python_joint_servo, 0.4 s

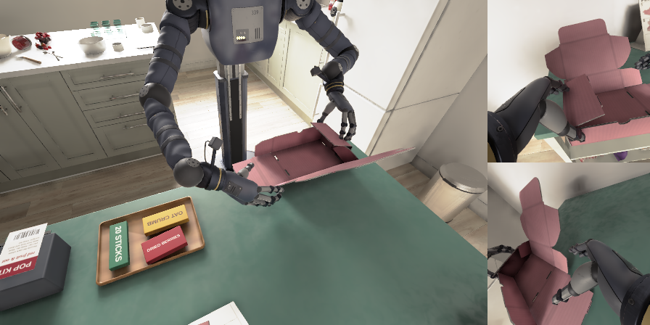R joints 50 32 -47 52 118 -65 -3, 619 -150 922, -40 82 -42, 92 36 -17, 96, tips 15 -12 123, 21 104 125, 4 106 125, -13 107 122, -28 104 102. L joints 23 50 -44 125 13 -55 82, 515 150 939, 29 -43 -85, -95 -18 -24, 96, tips 15 12 123, 20 -98 126, 5 -107 125, -12 -107 122, -28 -104 102. Torso joints 734. Base. Camera 1011 -369 1419, -67 26 -70, 37 93 0
right.servo_j([0.870, 0.557, -0.827, 0.901, 2.057, -1.130, -0.055])
right.gripper.move(0.096)
right.move_thumb(0.015, -0.012, 0.123)
right.move_index(0.021, 0.104, 0.125)
right.move_middle(0.004, 0.106, 0.125)
right.move_ring(-0.013, 0.107, 0.122)
right.move_little(-0.028, 0.104, 0.102)
left.servo_j([0.398, 0.881, -0.773, 2.178, 0.226, -0.966, 1.424])
left.gripper.move(0.096)
left.move_thumb(0.015, 0.012, 0.123)
left.move_index(0.020, -0.098, 0.126)
left.move_middle(0.005, -0.107, 0.125)
left.move_ring(-0.012, -0.107, 0.122)
left.move_little(-0.028, -0.104, 0.102)
torso.move(0.734)
base.move(0.000, 0.000, 0.000)

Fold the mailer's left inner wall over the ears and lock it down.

right.servo_j([0.894, 0.432, -0.866, 0.854, 2.055, -1.082, -0.041])
right.move_index(0.021, 0.106, 0.125)
right.move_middle(0.004, 0.107, 0.125)
right.move_little(-0.028, 0.105, 0.102)
left.servo_j([0.415, 0.870, -0.794, 2.134, 0.284, -0.971, 1.403])
left.gripper.move(0.084)
left.move_thumb(0.015, 0.007, 0.124)
left.move_index(0.021, -0.096, 0.127)
left.move_middle(0.000, -0.095, 0.127)
